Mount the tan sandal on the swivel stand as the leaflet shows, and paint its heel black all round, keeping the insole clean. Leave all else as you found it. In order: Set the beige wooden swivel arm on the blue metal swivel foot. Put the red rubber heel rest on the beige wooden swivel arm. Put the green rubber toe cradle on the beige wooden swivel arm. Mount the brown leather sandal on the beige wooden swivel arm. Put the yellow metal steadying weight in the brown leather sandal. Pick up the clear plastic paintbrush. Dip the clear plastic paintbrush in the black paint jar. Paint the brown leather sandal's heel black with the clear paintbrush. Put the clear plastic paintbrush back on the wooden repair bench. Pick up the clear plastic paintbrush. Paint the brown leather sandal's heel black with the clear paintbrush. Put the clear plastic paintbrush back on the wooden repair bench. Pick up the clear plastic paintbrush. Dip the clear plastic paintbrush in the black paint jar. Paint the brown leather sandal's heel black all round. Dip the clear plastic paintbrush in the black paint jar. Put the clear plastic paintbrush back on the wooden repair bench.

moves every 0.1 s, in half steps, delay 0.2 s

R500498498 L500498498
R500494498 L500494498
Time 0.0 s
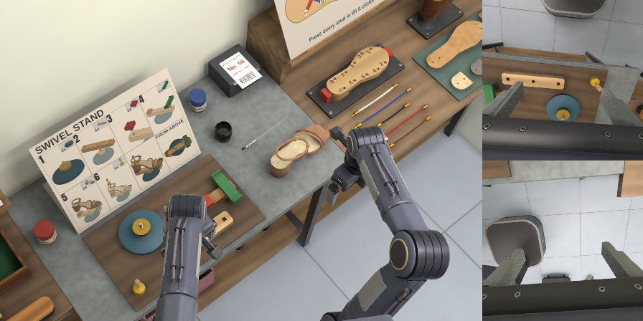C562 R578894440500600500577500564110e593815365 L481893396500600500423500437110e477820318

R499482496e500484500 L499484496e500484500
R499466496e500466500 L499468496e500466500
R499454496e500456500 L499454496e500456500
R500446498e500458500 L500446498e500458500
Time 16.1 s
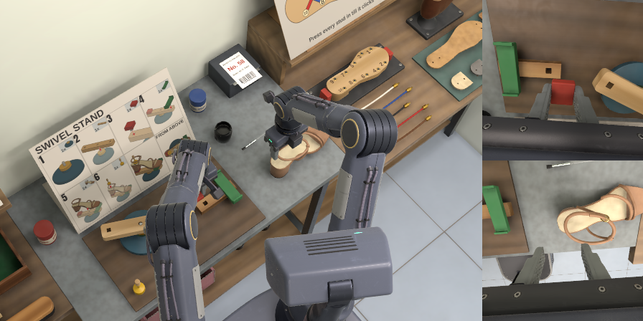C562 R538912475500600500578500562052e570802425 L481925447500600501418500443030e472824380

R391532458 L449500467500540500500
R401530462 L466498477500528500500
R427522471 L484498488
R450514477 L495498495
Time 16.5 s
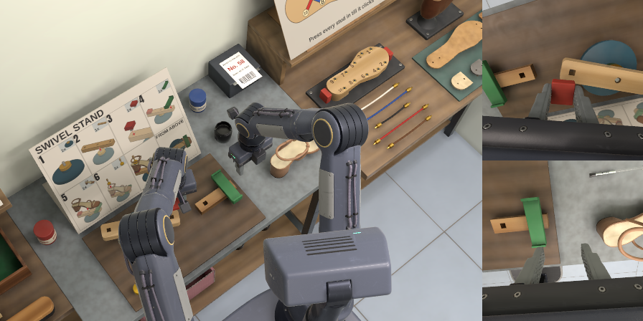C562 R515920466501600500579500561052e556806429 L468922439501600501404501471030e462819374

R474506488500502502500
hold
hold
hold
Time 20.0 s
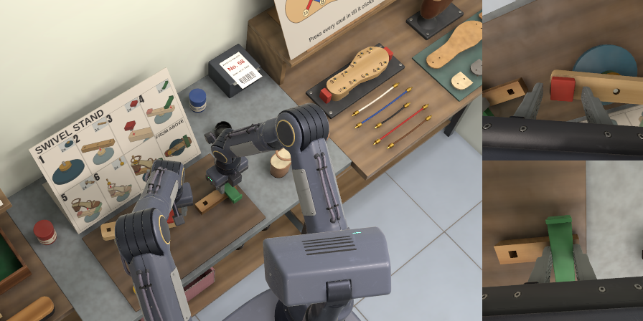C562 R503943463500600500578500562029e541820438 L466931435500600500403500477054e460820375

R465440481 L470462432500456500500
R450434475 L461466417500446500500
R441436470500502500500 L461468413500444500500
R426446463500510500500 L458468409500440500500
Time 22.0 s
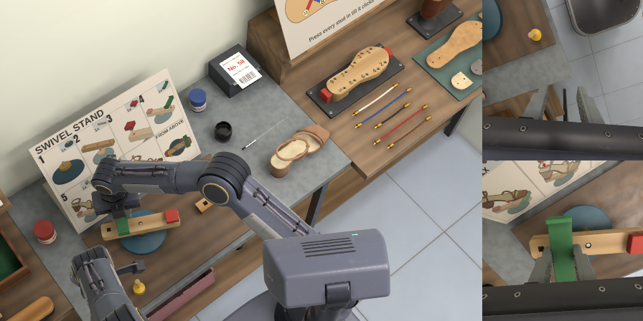C562 R434924431501600500597499524029e500828411 L435899367501600500523500403040e460787316

hold
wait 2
R504498501 L504498501
R506498501
L504498501
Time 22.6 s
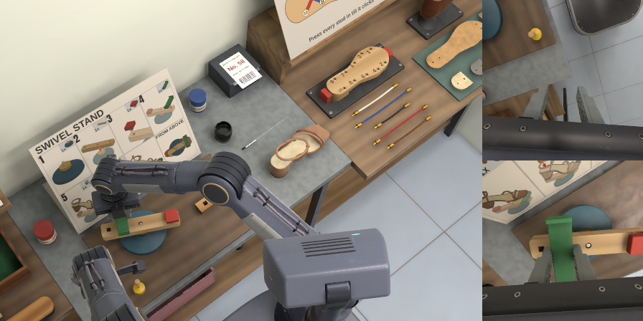C562 R434924431501600500597499524029e500828411 L435900367500600500523500403040e460787316

hold
hold
R502498500
R497498496
R489500492
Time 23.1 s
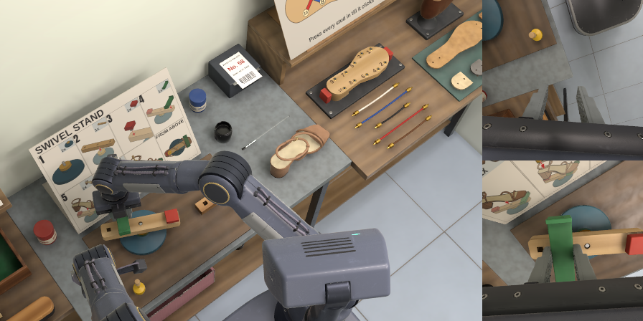C562 R434924431501600500597499524029e501828411 L435900368500600500523500403040e460787316

R478500485
R468500478498502502500
R464500477
R473504480
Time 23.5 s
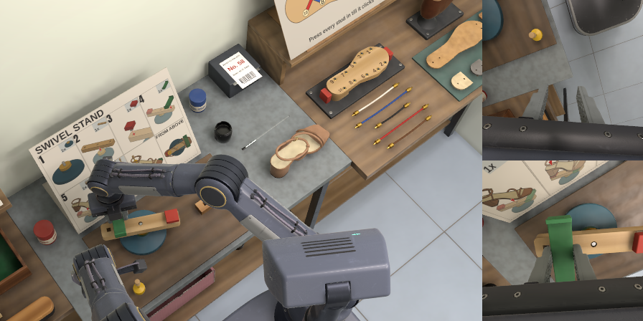C562 R431924429500600500597499524029e499830410 L435900368500600500523500403040e460787316

R484508486
R493510495
R500514498
R502514500
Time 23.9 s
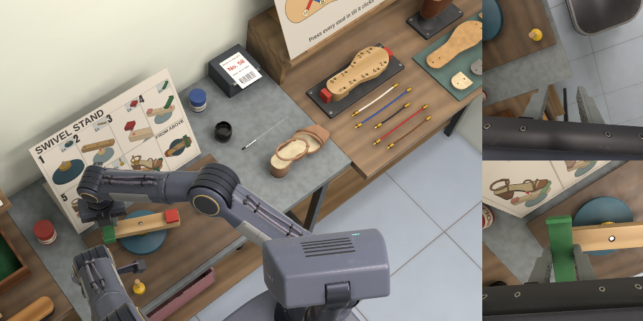C562 R425925426500600500597500523029e495834408 L435900368500600500523500403040e460787316

R504512499
R502508502
R502506500
hold
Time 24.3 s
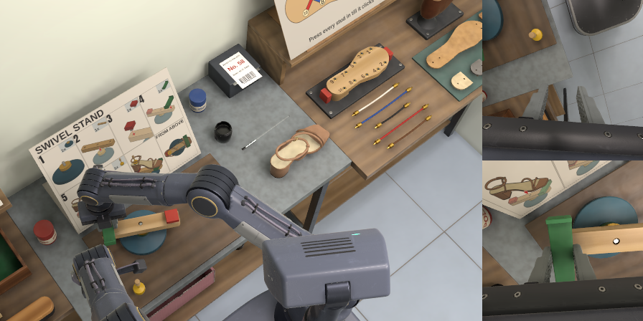C562 R425928426500600500597501523029e494836408 L435900368500600500523500403040e460787316

hold
hold
R504500499
R504504499
R504508499
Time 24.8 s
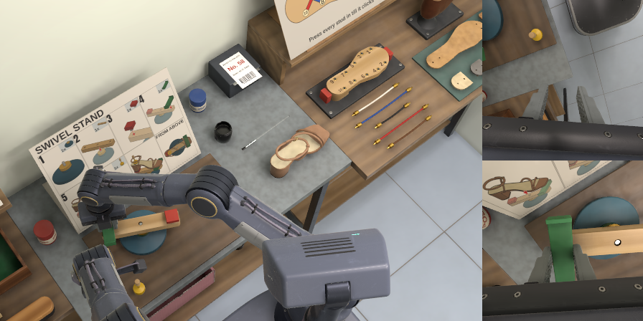C562 R425929426500600500597501523029e494837408 L435900368500600500523500403040e460787316

R502508500500500500523
hold
hold
hold
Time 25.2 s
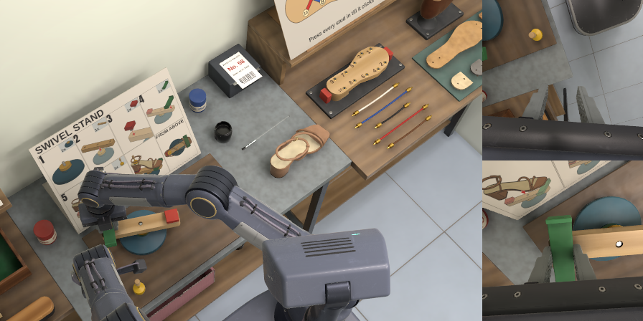C562 R425931426500600500597500523029e494838408 L435900368500600500523500403040e460787316

hold
hold
R502496500
R502484500
R506470501500502500523
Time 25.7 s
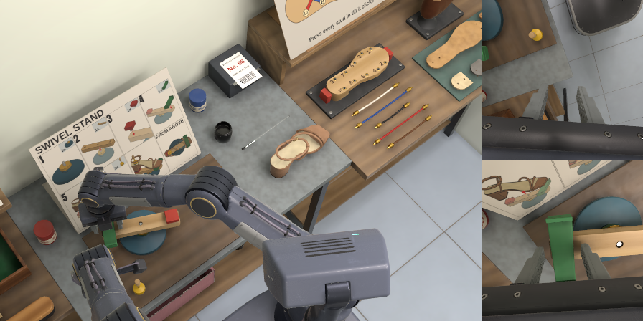C562 R425931426500600500597500523052e494838408 L435900368500600500523500403040e460787316

R522456509498506500500e522468515
R542452522494510501500
R573462542490518503500
R599480552486526504500
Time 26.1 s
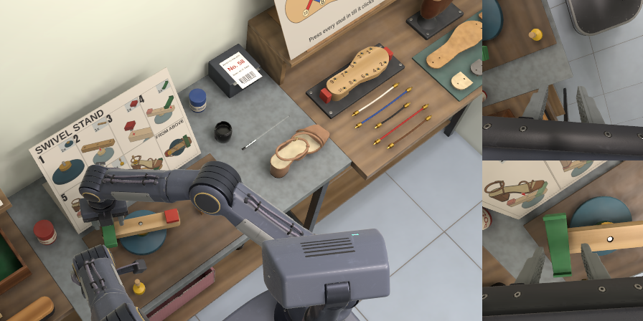C562 R428924427499600499598501520052e496834409 L435900368500600500523500403040e460787316

R614490560484530504500
R612494560484528504500
R615494564484530504500
R619494565482532505500 L502500502
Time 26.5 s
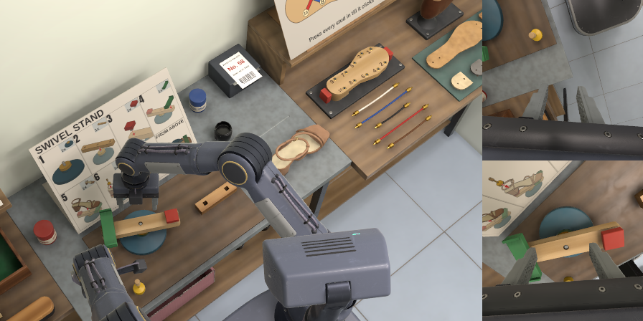C562 R448920438495599490600505502075e511822419 L435900368500600500523500403040e460787317

R619494565482530503500 L507508509
R619494565482530503500 L513520522
R619496565482532505500 L523540543
R619496565482532505500 L532556562
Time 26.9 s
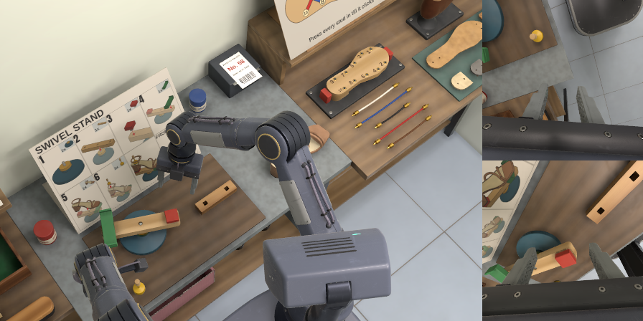C562 R473919452488597479597507478075e530816429 L436901369500600500523500403040e460787318

R619494567482532505500 L538570575
R617494567484530504500 L538576579
R619494567484530504500e577518527 L532576564
R617494565482530505500 L522568541
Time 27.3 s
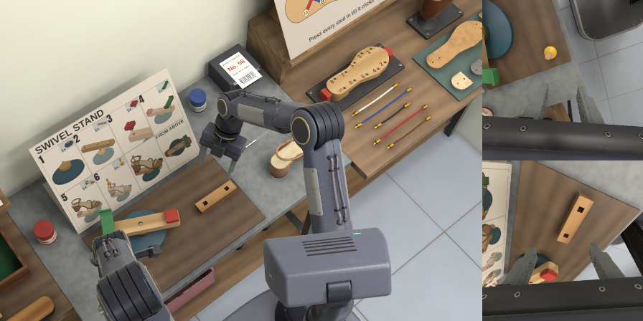C562 R498919466479593471589507455075e548815436 L442914383500600499523499403040e460791336

R619494565482532503500 L511552521
R615496566484530502500 L505534507
R610504562488522504500 L500516500
R604510557494514503500 L499504496
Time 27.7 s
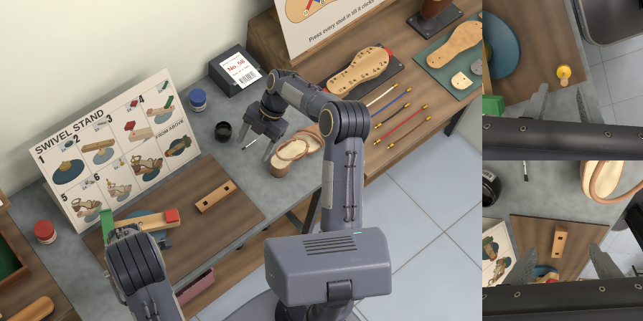C562 R523918481469589466577502436075e564819441 L446927391500600500523500403040e460800354

R599518554
R588522549
R581528544
R572534538
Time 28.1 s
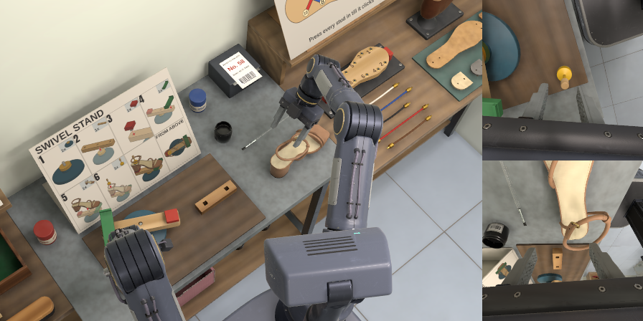C562 R545921493464587465571501429075e573828446 L446928391500600500523500403040e460801355

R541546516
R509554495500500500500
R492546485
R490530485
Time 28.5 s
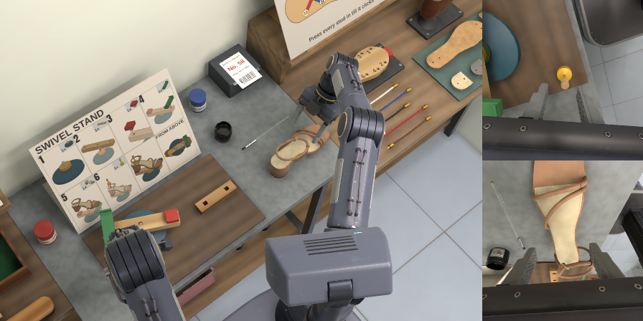C562 R557928500464587465571500429075e577840450 L446928391500600500523500403040e460801355

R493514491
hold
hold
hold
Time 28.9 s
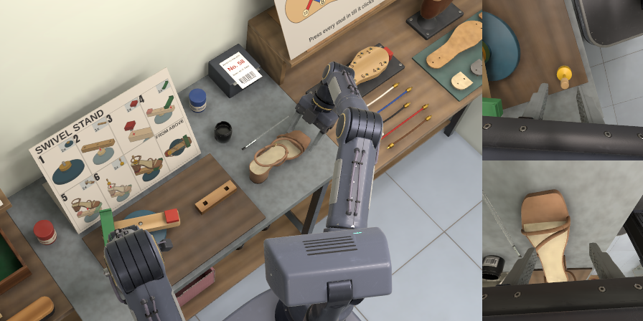C562 R555935498464587465571500429075e577843451 L446928391500600500523500403040e460801355

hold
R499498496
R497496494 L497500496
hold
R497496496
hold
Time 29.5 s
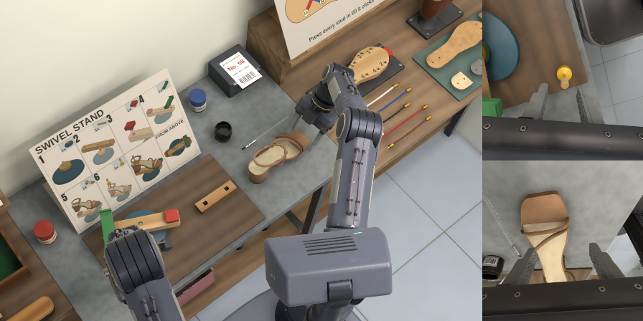C562 R555935497464587465571500429075e577843451 L446928391500600500523500403040e459801355

hold
R491490497
R481484495
R464480487500502498500
R453486481
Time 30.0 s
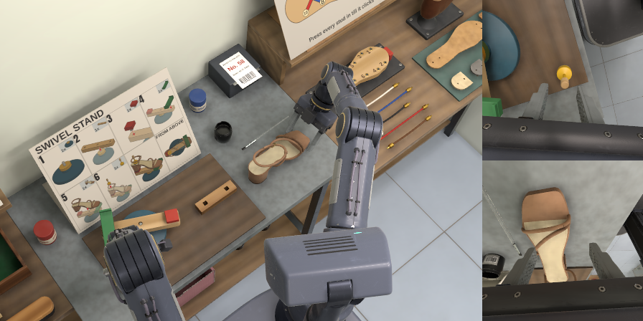C562 R554934497464587465571500429075e577842451 L446928391500600500523500403040e459801355

R448498477
R450510475
R461514480
R473510484
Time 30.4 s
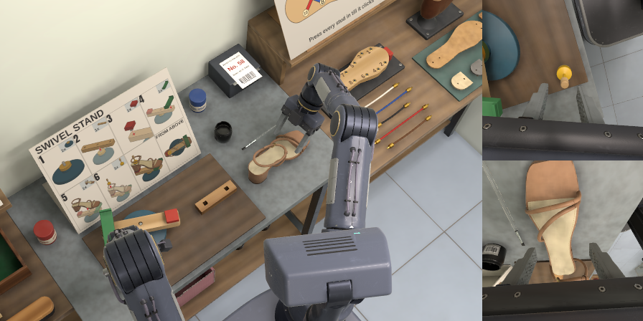C562 R544933494465587465570500429075e573838450 L446928391500600500523500403040e459801355

R486506490
hold
hold
hold
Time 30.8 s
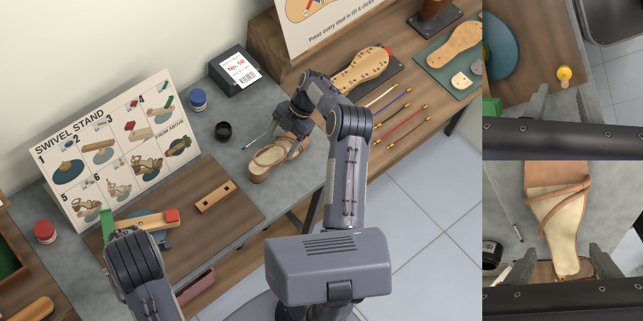C562 R539935491465587465570500429075e570837450 L446928391500600500523500403040e459801355

R497510492 L499508494
R490522487500498502500 L501518492
R485536482 L501530494
R483540482 L499532496
R485532484 L499526496500498500500
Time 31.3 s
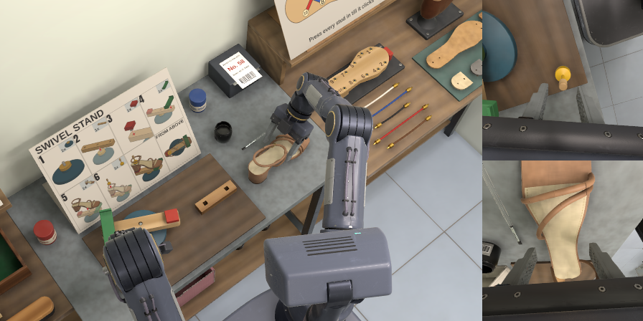C562 R537939490464586465571500429075e570838451 L446931390500600500523500403040e459802356

R490520487500500500460 L499516496500498500460
R497506492500500500460 L500506498
R499500496500500500460 L500502498
R500498498500500500460
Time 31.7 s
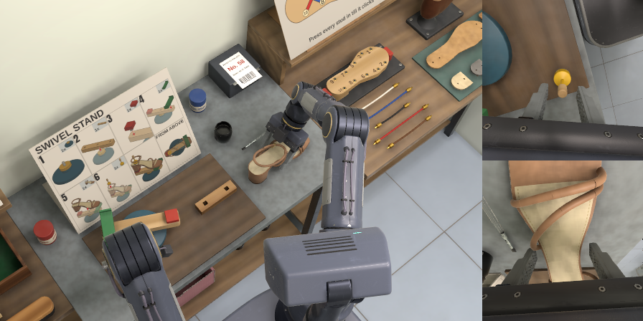C562 R535945488464586464571500429075e569841452 L446936390500600499523499403040e458805360

R500498498500500500460
R500498498502500500490
R500498498502500500490
R500498498500500500490
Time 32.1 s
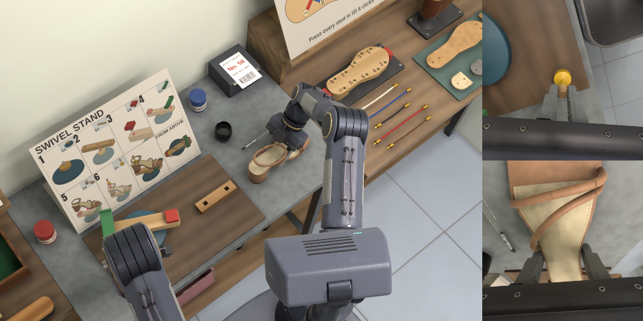C562 R535945488464586464571500429052e569842452 L446936390500600500523500403013e458806360

hold
hold
L500496498
R500492498 L500486498
R500484498 L500470498
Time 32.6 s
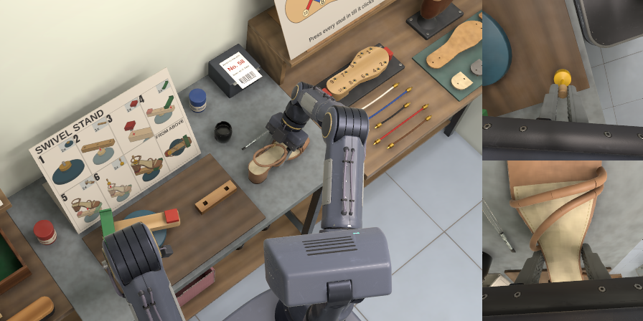C562 R535945488464586464571500429052e569841452 L446936390500600500523500403012e458806360

R497468496 L499446492
R497456492500496500500 L493426483e503456439
R489444483500488500500 L485422468e499454423
R482438472500480500500 L476424451e497456415
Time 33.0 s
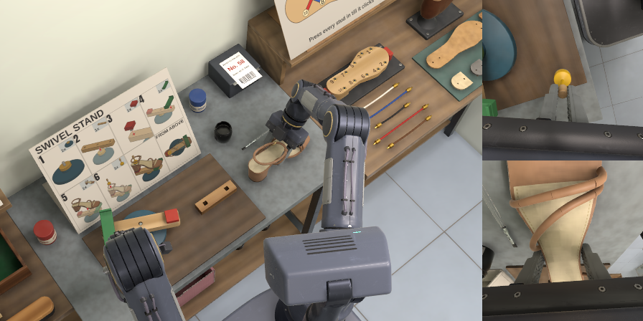C562 R535941488464586464571500429052e569839451 L446928390500600500524500403012e459802356

R470436460500468500500 L471426440e499460409
R464440451500460500500 L470430434e500464407
R459440445500454500500 L468432434e502472407
R459442445500452500500 L471438440
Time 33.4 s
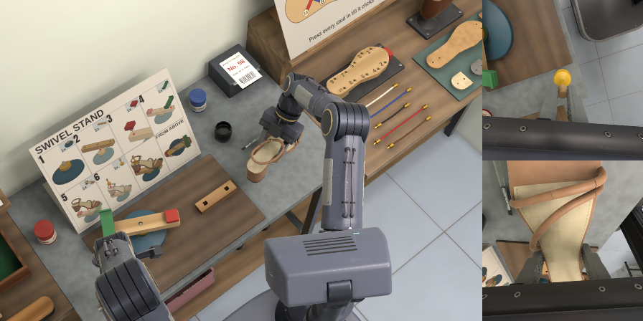C562 R530929481471586459583500444052e567830448 L441912379500600500524500403012e459792338

R455444444500452500500 L479450453
R456450446498452500500 L485468468
R454460450498452500500 L491484483
R452472453500450500500e464492491
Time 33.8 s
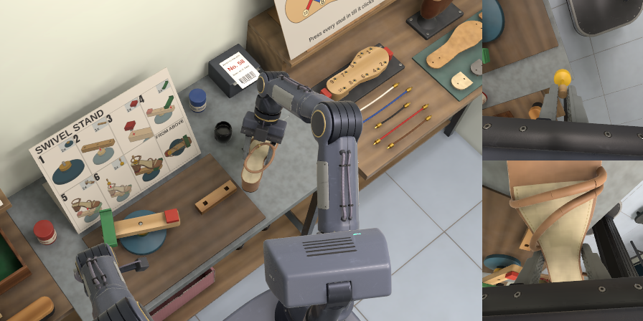C562 R521918470487587452597500475052e560822443 L435900369500600500523500403012e460787319

R451482455500452500500
R449490457500452500500
R449494459500452500500
R448496461500452500500
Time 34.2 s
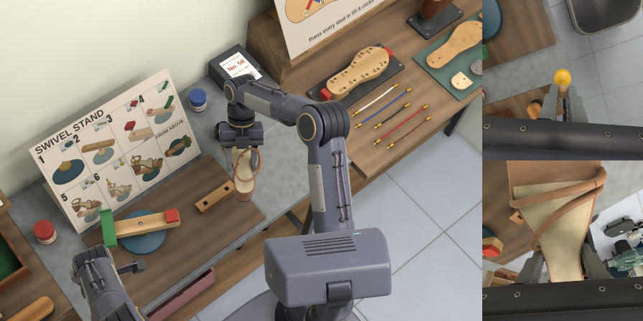C562 R511913461506587450599500511052e552819440 L435899367500600500523500403012e460787316

R448496461500452500500 L502498498
R448498461500452500500
R450498463500454500500
R448498461500454500500
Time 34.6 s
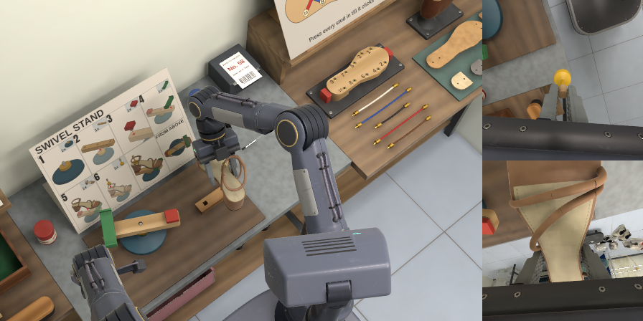C562 R499912453523587456589500546052e541821438 L435899367500600500523500403012e460787316

R448496461500452500500
R448498463500452500500
R446498464500452500500
R444498466500452500500
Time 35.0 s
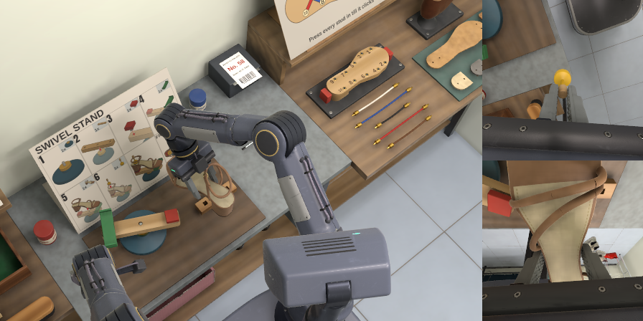C562 R488912445537586466567500574052e529823434 L435899367500600500523500403012e460787316

R443498470500452500500
R441498470500452500500
R439500473500452500500
R438502477500452502500
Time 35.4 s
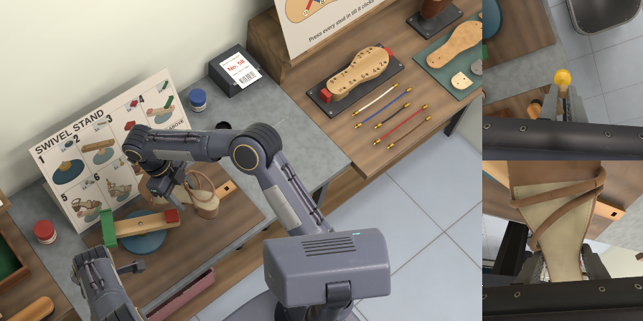C562 R476912438547586482537500593052e517827429 L434899367500600500523500403012e460787316

R436506479500452502500
R436508479500454500500
R442512480500458500500
R451512483500464500500
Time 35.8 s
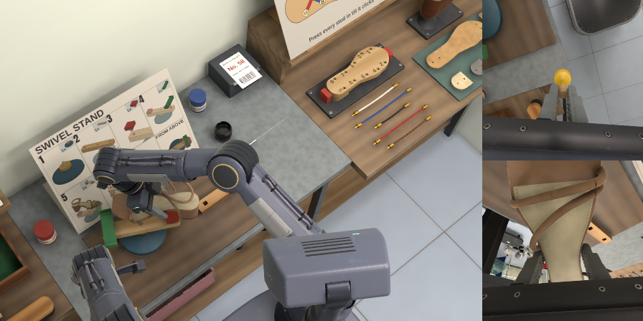C562 R462913434550586499502500600052e505832421 L434899367500600500523500403012e460787316

R466508489500474500500
R479504493500484502500
hold
hold
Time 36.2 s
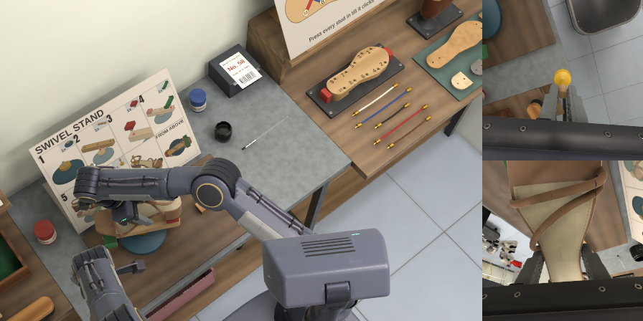C562 R452916431550586510479501598052e496839413 L434900367500600500523500403012e460787316

R504498499500500500500
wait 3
R504498501 L504498499
L506496501
R504498501
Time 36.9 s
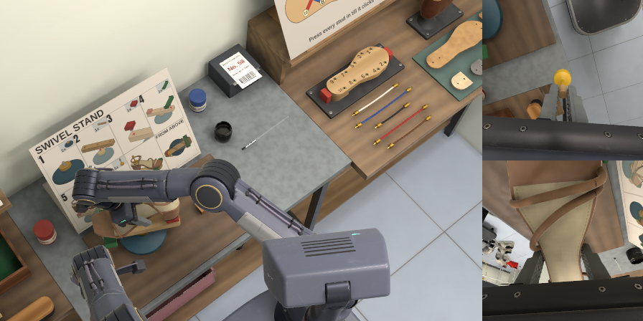C562 R451916431549587511477500597052e496839412 L434900367500600500523500403012e460787316

hold
hold
R504502499
R504508499
R504516499
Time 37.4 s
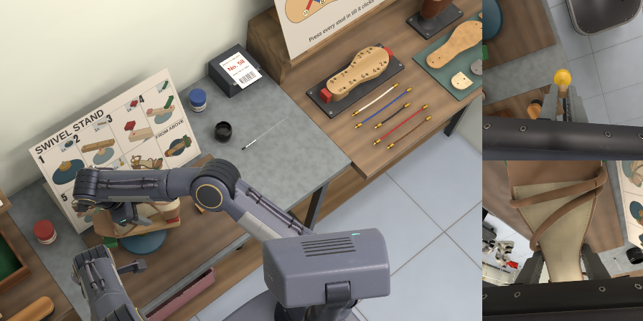C562 R451916431549587511477500597052e496839413 L435899367500600500523500403012e460787316

R502520498
R502520498
R502516500
R504512499
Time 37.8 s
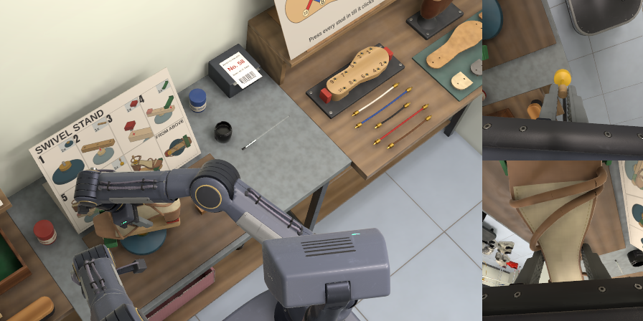C562 R452920431549587511477500597052e495840413 L435899367500600500523500403012e460787316

R502508500500500500526
hold
hold
hold
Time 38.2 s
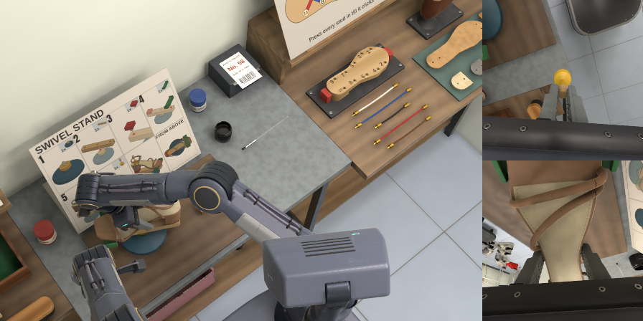C562 R452923431549586511477500597052e495842413 L435899367500600500523500403012e460787316

hold
hold
R502496500
R498486498
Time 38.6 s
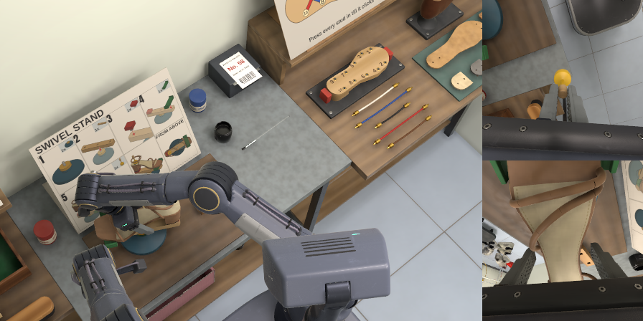C562 R451923431549586511477500597078e495843413 L435899367500600500523500403012e460787316

R489472496500500502500
R478452491498500510500
R473436492497500519500e519464505
R481424493494500527500
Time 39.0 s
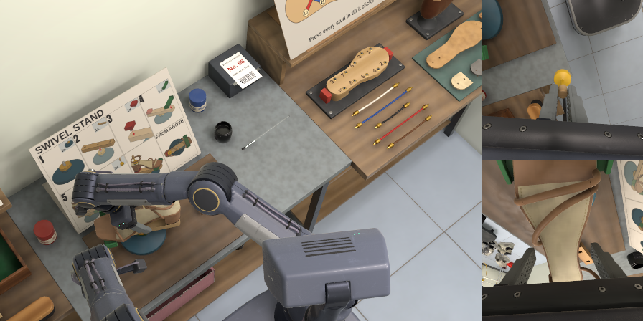C562 R450919430548587511477500597078e494842412 L435899367500600500523500403012e460787316

R497422496492500529500
R517416508492496527500
R540420522493492521500
R565444545492482517500
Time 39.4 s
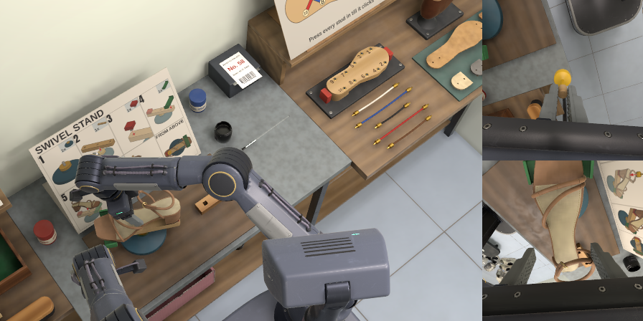C562 R446906429533594508477500597078e502830415 L435899367500600500523500403012e460787316

R585472566492474517500 L502496502
R599490582491466518500 L508488515
R600496584491464518500 L515476534
R602498586491466518500e618484543 L525456561
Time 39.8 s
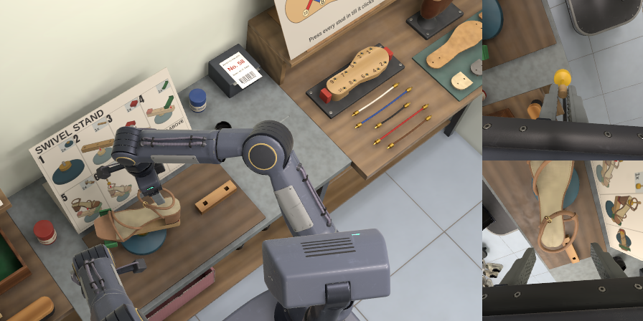C562 R460894440516599506462501593078e522815423 L435899368500600500524500403012e460787316

R595502581492468515460e605496537 L533440582
R591516583494474511460 L536438594
R590532586495482509460 L539446597
R586548588 L539466597
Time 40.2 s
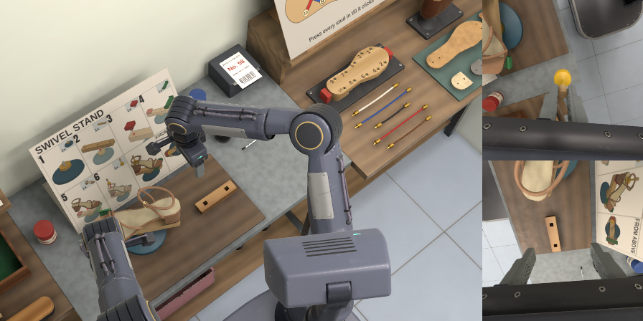C562 R481894458503600502440500580078e547810431 L440889382500600499524499403012e462787320

R584558590 L537482596502502500500
R583564593500500500460 L534496592
R580564591 L533500588
R580562587 L536500590
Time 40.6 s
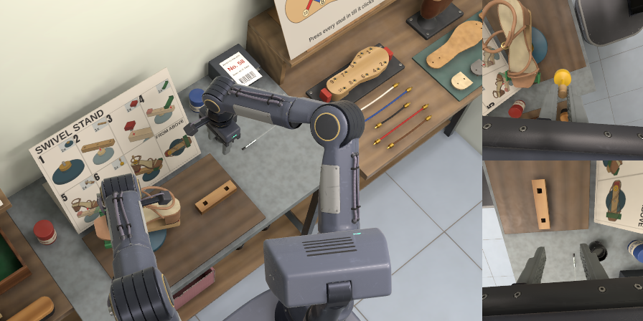C562 R499905477500600500436500577041e559814437 L448883403500600499523499403012e466788333

R575558582 L536500590
R575558582 L534502590
R573556580502500500500 L533502586
R556542560 L524500565
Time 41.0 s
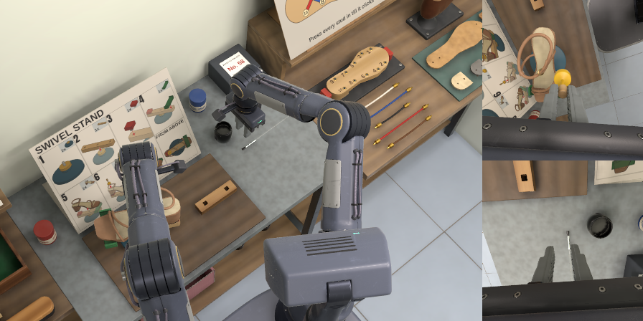C562 R516918496500600499436500577023e565824444 L456883423500600500523500403012e469794349

R536526539 L514500540
R517510518 L506498515
R505502503 L502498502
hold
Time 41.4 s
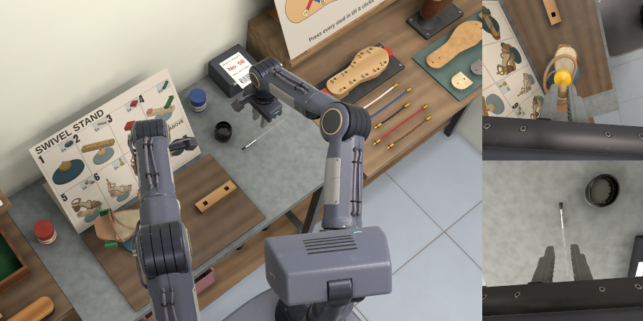C562 R526927508500600500436500577023e567835449 L460884435500600500523500403012e472801360

hold
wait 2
R497496496 L497498496
R495496495 L495498495
hold
